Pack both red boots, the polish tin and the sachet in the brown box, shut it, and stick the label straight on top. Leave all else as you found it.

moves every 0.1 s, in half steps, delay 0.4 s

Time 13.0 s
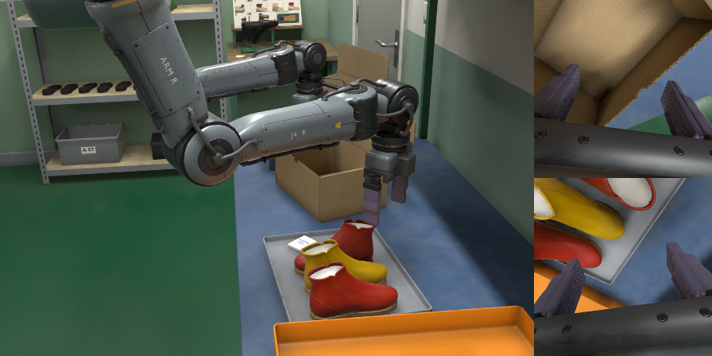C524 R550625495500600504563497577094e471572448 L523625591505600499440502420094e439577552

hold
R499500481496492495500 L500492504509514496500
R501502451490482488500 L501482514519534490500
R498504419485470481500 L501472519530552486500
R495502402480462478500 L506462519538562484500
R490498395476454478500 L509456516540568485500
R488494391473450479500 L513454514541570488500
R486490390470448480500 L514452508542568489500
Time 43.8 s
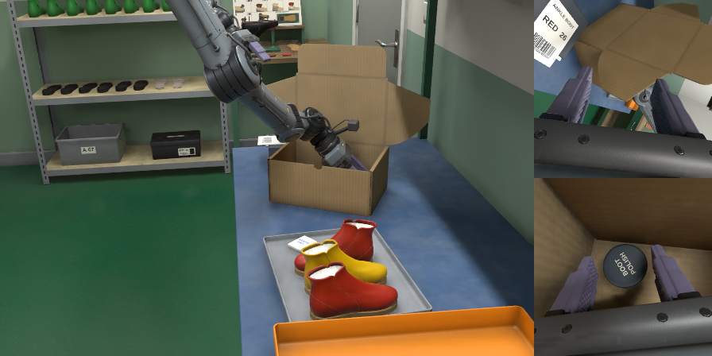C524 R558653598569572491487500401065e478567540 L493595669557553437536415461068e400517748

R458434426501520503500
R454448417501524507500
R449466412502528510500
R444494414505530512500
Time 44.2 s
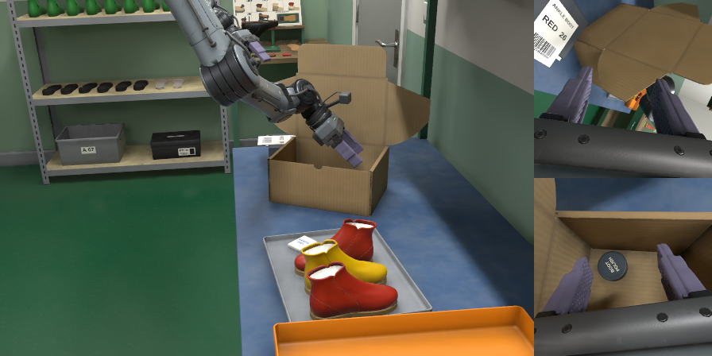C524 R552633590568572487481500402074e478563524 L493595669557553437536415461068e400517748

R440518416508530515500
R440536421508530518500
R443544424510528519500
R447542429513524518500
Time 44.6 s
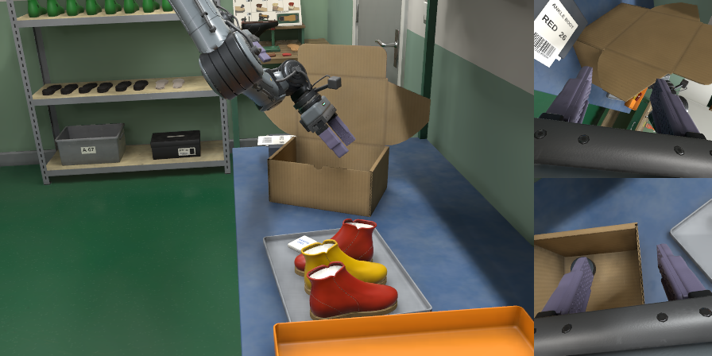C524 R541622573561576477464500407074e480556509 L493595669557553437536415461068e400517748

R448540427513522518500e353540526
R450540428513522518500e355536552
R451540431514522516500e361530578
R455538435515520515500e386522591
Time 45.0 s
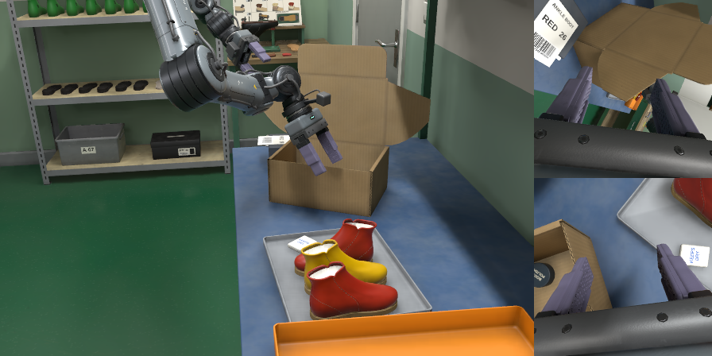C524 R529628556545585471444501417074e459561501 L493595669557553437536415461068e400517748

R463536446513518514500e421516589
R476524464509512509500
R490510485
hold
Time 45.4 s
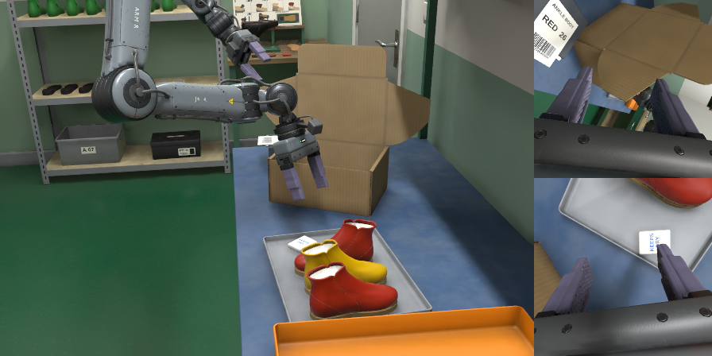C524 R517637540527593475432500427074e426569513 L493595669557553437536415461068e400517748

hold
hold
hold
R506528494
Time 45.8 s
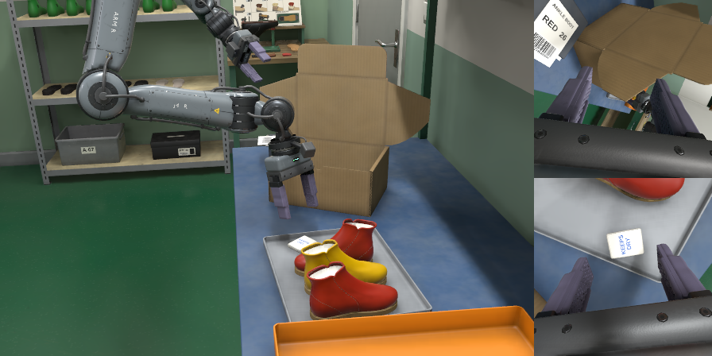C524 R511643532518596480425500433074e415571527 L493595669557553437536415461068e400517748

R509556487
R512566486
R512564486e520512531
R510552490
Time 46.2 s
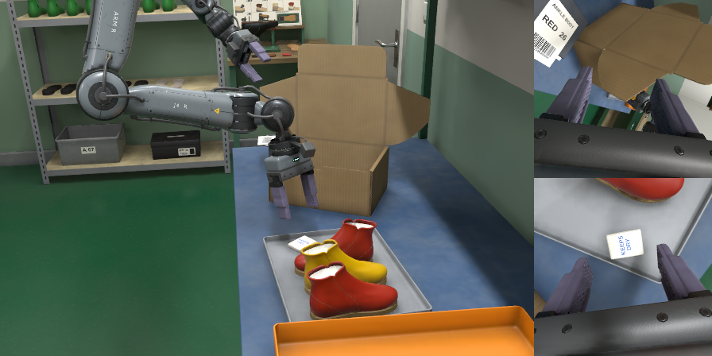C524 R511642532519596479425500433074e415571526 L493595669557553437536415461068e400517748

R506538494
R503520495
R501506498
hold
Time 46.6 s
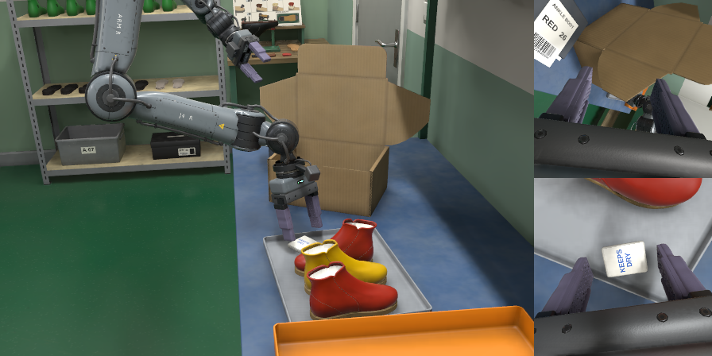C524 R514656529518596479425500433074e419573532 L493595669557553437536415461068e400517748

hold
hold
hold
hold
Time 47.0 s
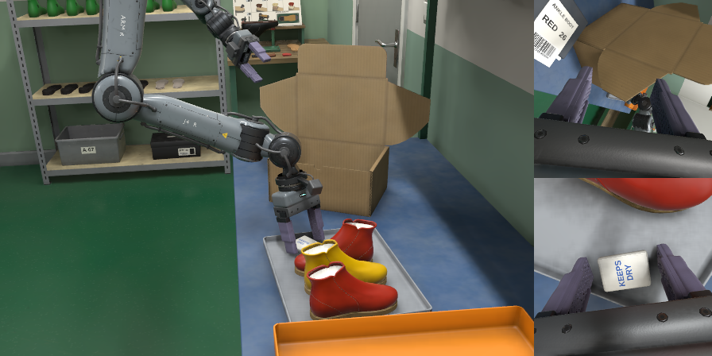C524 R514661528518596479425500433074e421574534 L493595669557553437536415461068e400517748

R501500498
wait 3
R500500500500502500460
R500500500500502500460
R500500500500500500460
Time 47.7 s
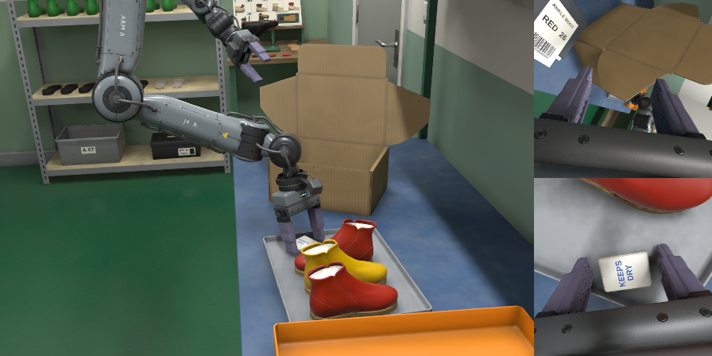C524 R514661528519596479425500433074e421574534 L493595669557553437536415461068e400517748

hold
R500500500500500500460
R500500500500500500460
R500500500500500500490
R500500500500500500490
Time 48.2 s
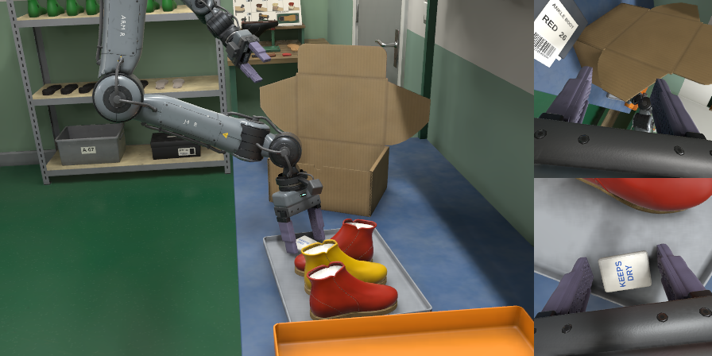C524 R514661528518596479425500434070e421574534 L493595669557553437536415461068e400517748

R500500500500500500490
R499500502500500500494
hold
hold
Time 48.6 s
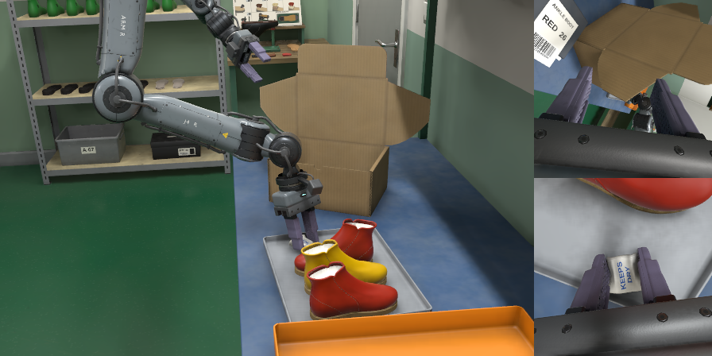C524 R514661528518596479425500434032e421574534 L493595669557553437536415461068e400517748

hold
hold
hold
hold
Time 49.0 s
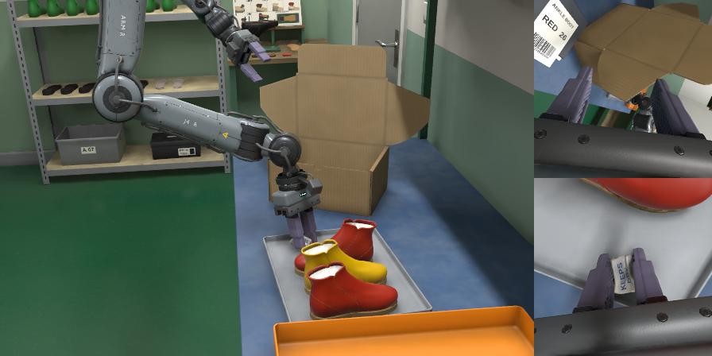C524 R514661528518596479425500434019e421574534 L493595669557553437536415461068e400517748

R499470502
R503438506500498500500
R516420522500496500500
R528418542500494500500
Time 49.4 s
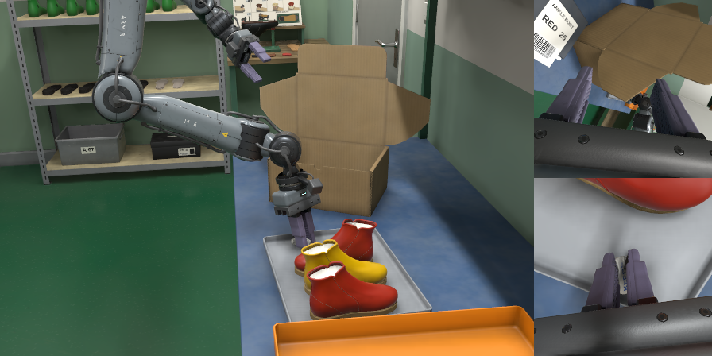C524 R514661528518596479425500434014e421574534 L493595669557553437536415461068e400517748

R540428562500490500500
R544444571500488500500
R529468547
R509490516500498500500
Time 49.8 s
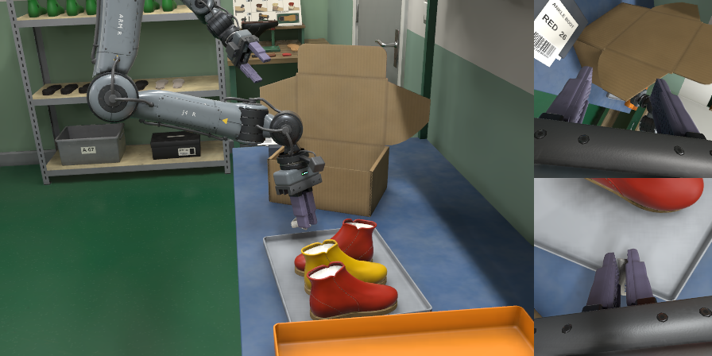C524 R516647532519596479426500432013e419573530 L493595669557553437536415461068e400517748

hold
R498502499
hold
R505494507
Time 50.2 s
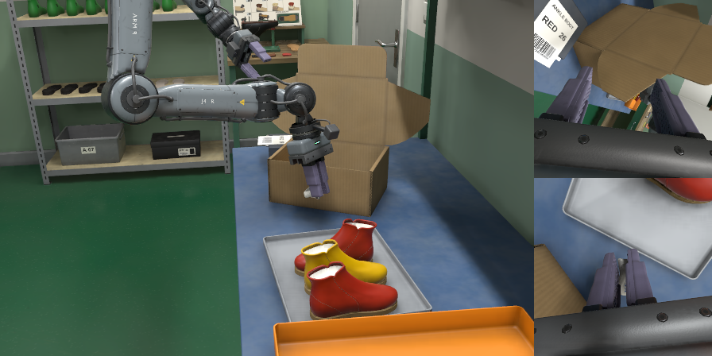C524 R524637543521596480431500428013e429573523 L493595669557553437536415461068e400517748

R517480532500496500500
R533464556498492499500
R544456575498488499500
R550456585500488500500
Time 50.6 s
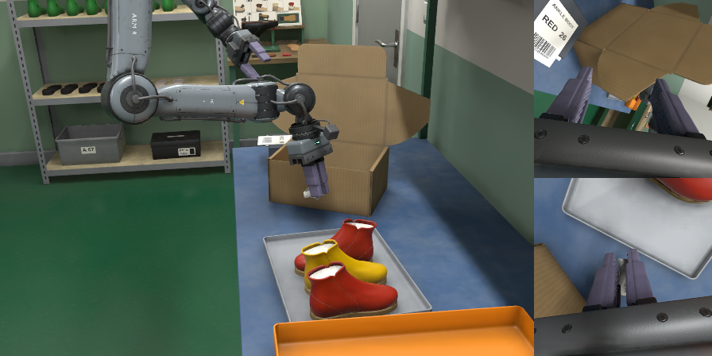C524 R523637543520596480431500428013e429573524 L493595669557553437536415461068e400517748

R553462592502486501500
R555468593502486501500
R555478593502486501500
R552492589502486501500
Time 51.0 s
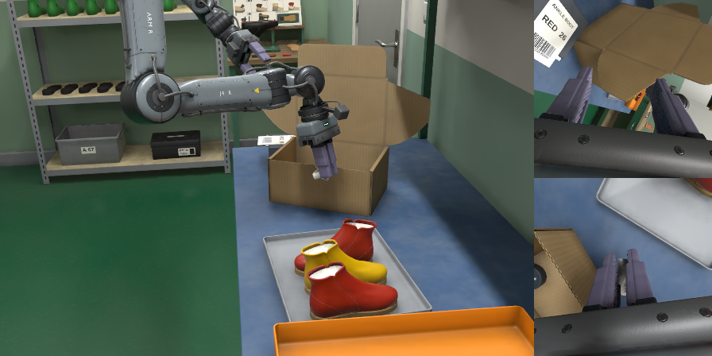C524 R531629556522596481436500423013e439573521 L493595669557553437536415461068e400517748

R540514569502490501500
R523528542502494501500
R509520516
hold
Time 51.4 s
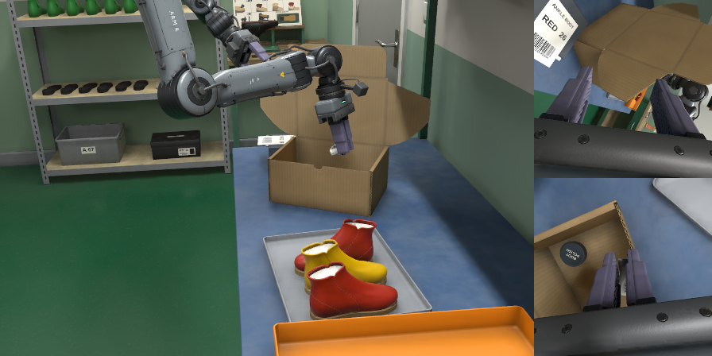C524 R543624577524596484444500417013e456574531 L493595669557553438536415461068e400517748

hold
R500500500
hold
hold
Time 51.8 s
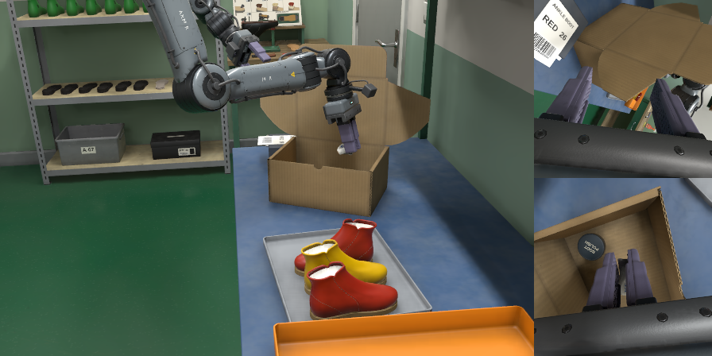C524 R548627585523596486448500415013e462573540 L493595669557553437536415461068e400517748

hold
R499500502
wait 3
R507526495
R514554491
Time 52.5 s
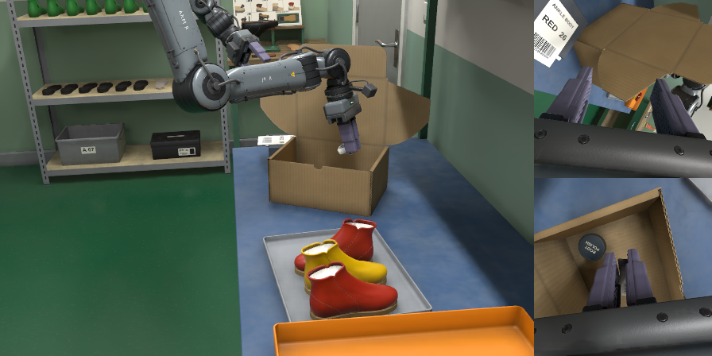C524 R548627585524596486448500415013e462573540 L493595669557553437536415461068e400517748

R515572490
R516580488e500502530
R514582487e504500531
R513578489e510496528
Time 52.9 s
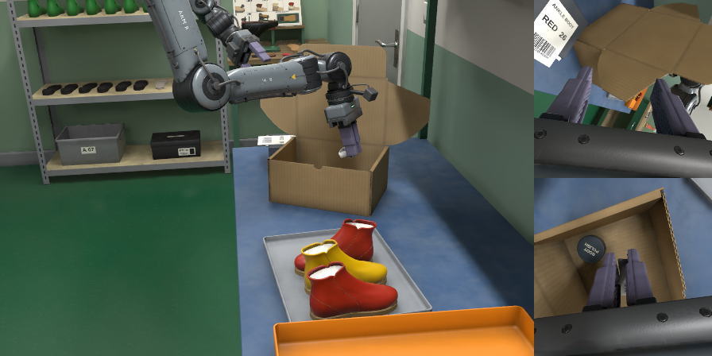C524 R549632584523596486448500415013e462574540 L493595669557553437536415461068e400517748

R510562490
R508544493
R507532495
R505526496
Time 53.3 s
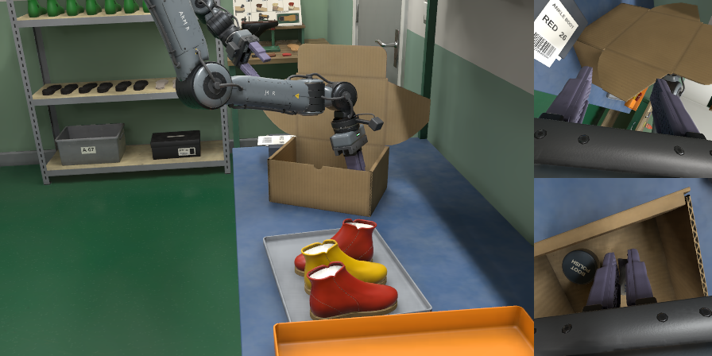C524 R552649582523596486448500415013e463574546 L493595669557553438536415461068e400517748

R502514496
R500504500
hold
R500500500
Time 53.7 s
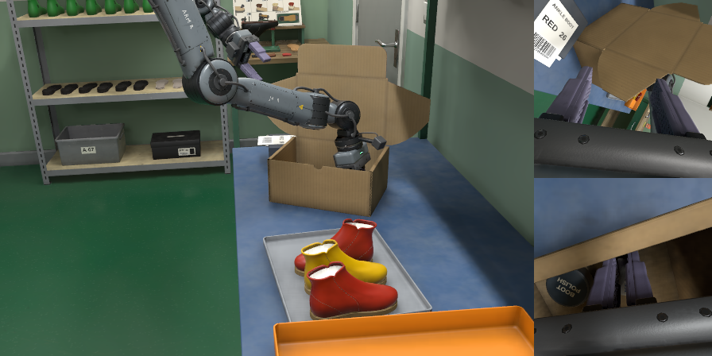C524 R554659580523596486448500415013e466573550 L493595669557553437536415461068e400517748

R500500500500500500539
hold
hold
hold
